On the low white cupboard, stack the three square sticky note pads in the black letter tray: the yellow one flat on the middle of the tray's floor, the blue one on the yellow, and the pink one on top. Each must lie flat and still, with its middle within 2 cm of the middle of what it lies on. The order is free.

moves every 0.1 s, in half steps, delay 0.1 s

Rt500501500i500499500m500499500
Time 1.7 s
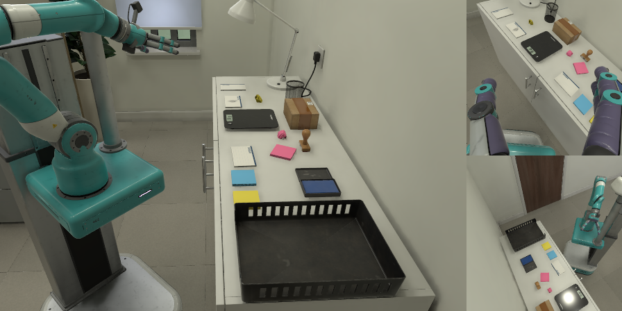C532 R448571501558552563580479443106t500437622i510562623m490562623e370547417

R508508492499500502500t500509500i500491500m500491500
R519522480498502506500t500510502i500497501m500497501
R535538467495506511500t500518504i500487503m500487503
R550552454496508516500t500502499i500497499m500497499
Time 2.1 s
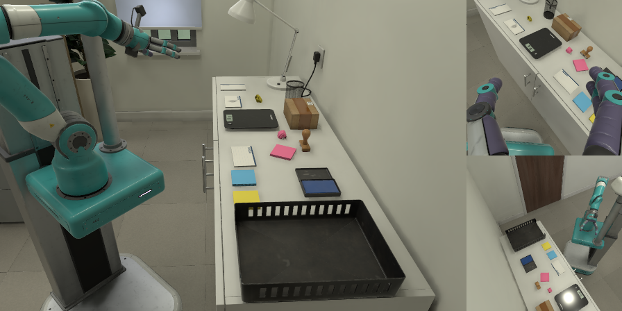C532 R452575497557556561580482442096t500447624i510557624m490557624e366546423

R559560447495510517500i500498499m500498499
R563562444492512518500t500495497i500501498m500501498
R563566442491514522500t500500499
R563568442489516521500t500515502i500488502m500488502
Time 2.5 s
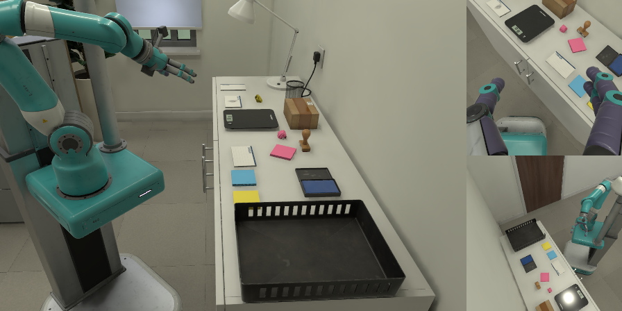C532 R465589485553566553576491436093t500446622i510553624m490553624e372541440

R563568442488518523500t500501500i500498500m500498500
R563568442488520523500t500512501i500491501m500491501
R563570444486522522500t500493498i500504498m500504498
R562570446484524522500i500504499m500504499
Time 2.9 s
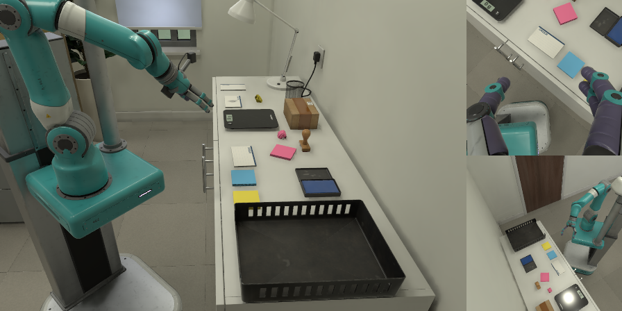C532 R478604472546579541568498426077t500455624i510546624m490546624e390536445

R561570448484524522500
R561572448484526522500
R560574449485530520500t500499500
R560574449484532517500
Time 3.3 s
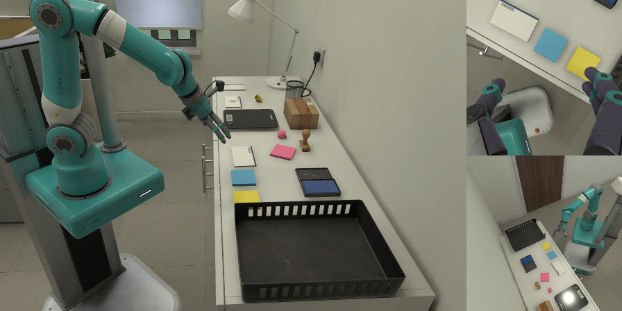C532 R491620461538589524552501415090t500448622i510551623m490551623e412538446

R560574451486534513500
R558576455487534510500
R554580460489536506500
R551582465494538500500
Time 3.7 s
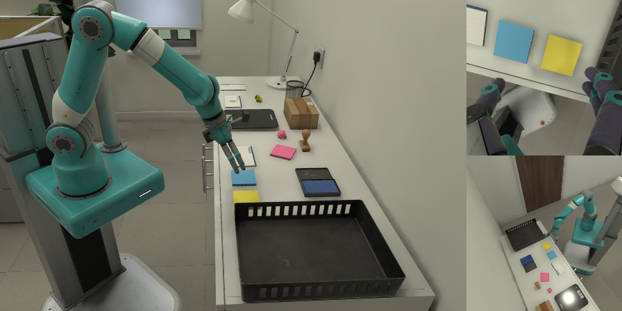C532 R502634451534594509533498405090t500447622i510552623m490552623e426542446

R541572474496532494500
R526556485499520491500
R513532495499510491500
R506512500
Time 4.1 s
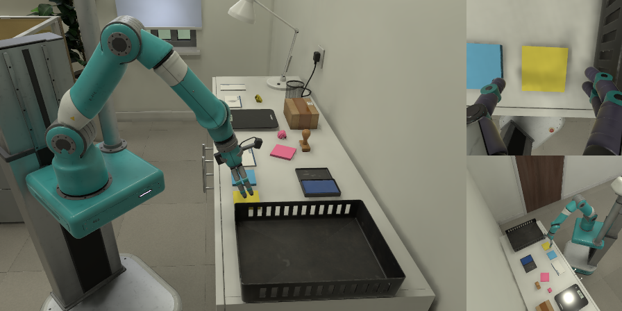C532 R509649446538593501512496401090t500447622i510552623m490552623e441551445

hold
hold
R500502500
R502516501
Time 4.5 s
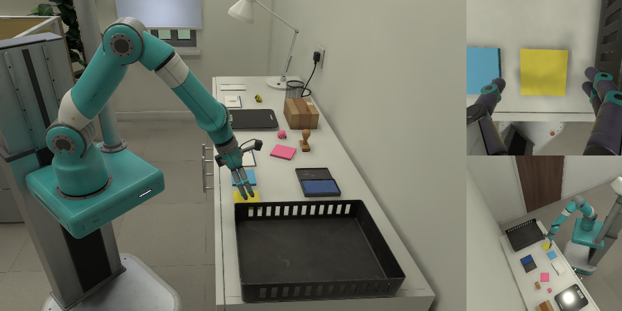C532 R510649446538592500512495401090t500447622i510552623m490552623e441551446

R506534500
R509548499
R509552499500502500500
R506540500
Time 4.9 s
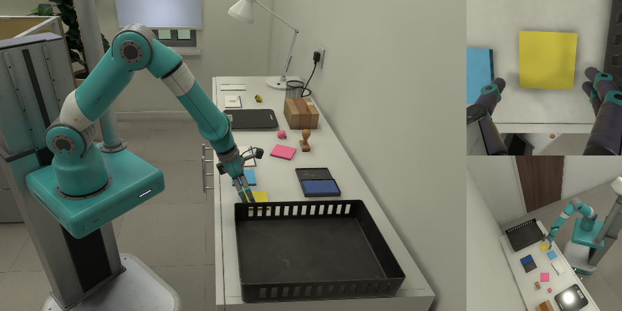C532 R511657446538592500512495401090t500447622i510552623m490552623e445554446

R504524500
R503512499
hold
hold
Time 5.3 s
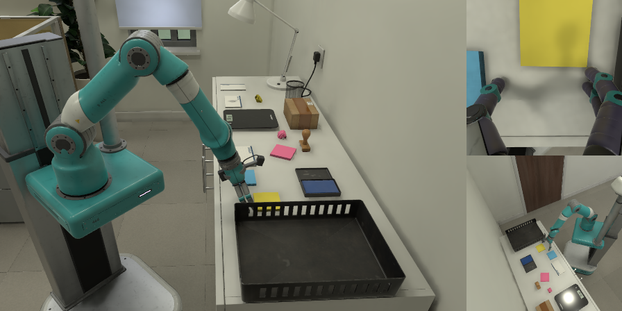C532 R512662446538592500511496401090t500447622i510552623m490552623e449558446

R504488500
R510470498
R526456494
R542456492500500500500
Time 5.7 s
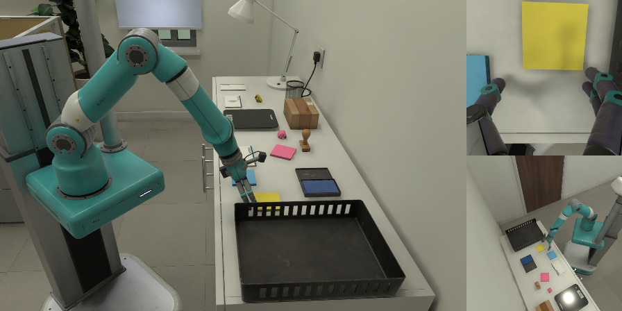C532 R514656446538592500511495401090t500447622i510552623m490552623e447556446

R558478492
R560504491
R544530493
R523544497
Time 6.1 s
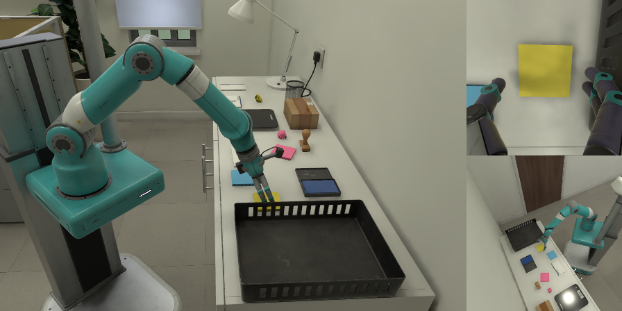C532 R526656444538593500512495401090t500447622i510552623m490552623e453562445

R506538500
R502524501
R500512500
hold
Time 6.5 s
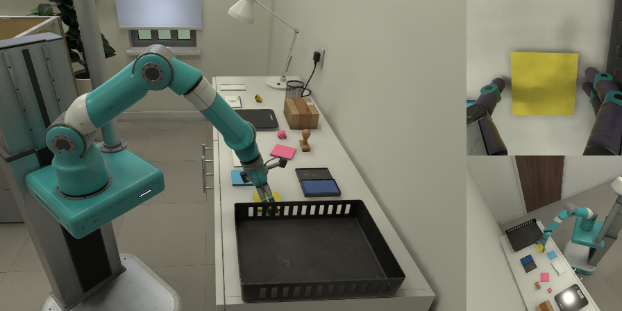C532 R527662444538592500512496401090t500447622i510552623m490552623e456566445

hold
Rt500506500i500496500m500496500
hold
hold
